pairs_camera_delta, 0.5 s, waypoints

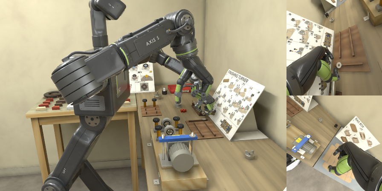R 130 19 724, -30 92 24, 95 26 18, 26, tips 15 18 124, 15 75 126, 7 44 74, -10 40 66, -22 39 60. L 349 109 1431, 5 95 30, -48 -24 85, 19, tips 16 -23 106, 17 -70 107, 7 -43 74, -10 -40 66, -21 -39 59. Base. Camera 1407, -5 -95 -29

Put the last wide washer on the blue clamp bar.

R: position x=+0 y=+0 z=+0 rotation rx=+0.1 ry=+0.0 rz=+0.0 thumb thumb_x=+0 thumb_y=+0 thumb_z=+0 index index_x=+0 index_y=+0 index_z=+0 middle middle_x=+0 middle_y=+0 middle_z=+0 ring ring_x=+0 ring_y=+0 ring_z=+0 little little_x=+0 little_y=+0 little_z=+0 | L: position x=+2 y=+34 z=+10 rotation rx=+0.0 ry=-0.5 rz=-0.1 grip=-1 index index_x=+0 index_y=+0 index_z=+0 middle middle_x=+0 middle_y=+0 middle_z=+0 ring ring_x=+0 ring_y=-1 ring_z=-1 little little_x=-1 little_y=+0 little_z=+0
